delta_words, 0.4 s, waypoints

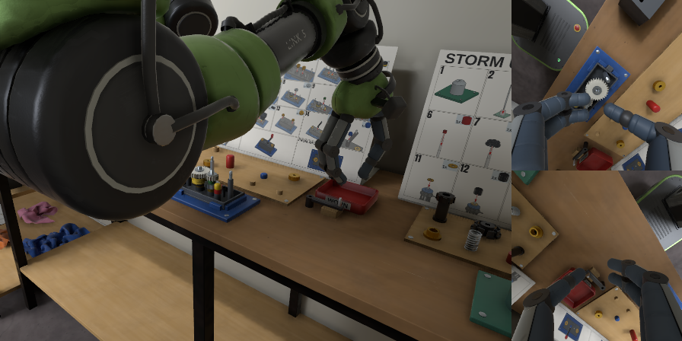R 157 193 500, 0 100 0, -94 0 -35, 31, tips 0 -25 145, 12 23 146, -12 23 146. L -95 200 615, 0 100 0, 5 0 100, 17, tips 0 17 129, 12 -16 131, -12 -16 131. Base. Camera 302, 2 37 93, 100 -5 0

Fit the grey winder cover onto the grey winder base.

R down 1 tipaway 0t500501500i500500500m500500500 L left 1 away 1 open 1t500499499i500500500m500500500 B500500500
